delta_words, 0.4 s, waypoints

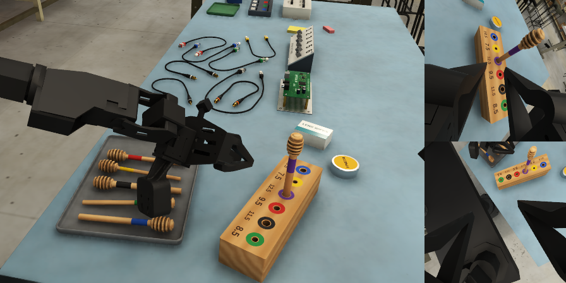R 208 192 302, -48 85 24, 54 7 84, 66. L 55 367 495, 75 59 30, 58 -36 -73, 27. Camera 488, 2 56 83, 100 -4 0

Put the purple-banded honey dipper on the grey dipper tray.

R right 0 L right 23 up 7 near 19 tipaway 21 cw 13 tipleft 7
